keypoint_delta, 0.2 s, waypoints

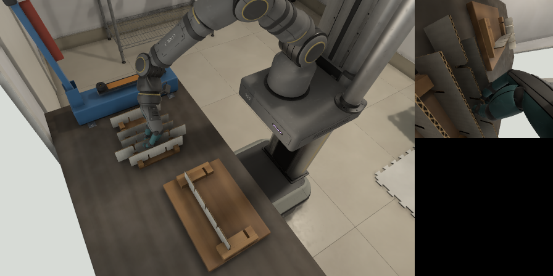R -145 660 465, -40 89 -23, 50 0 -87, 1, tips 12 32 105, 18 45 106, 3 44 106. Base. Camera 1503, 4 80 59, 100 -5 0

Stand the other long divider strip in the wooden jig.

R500493501501501495497501503t500502500i500500499m500501499 B500500500
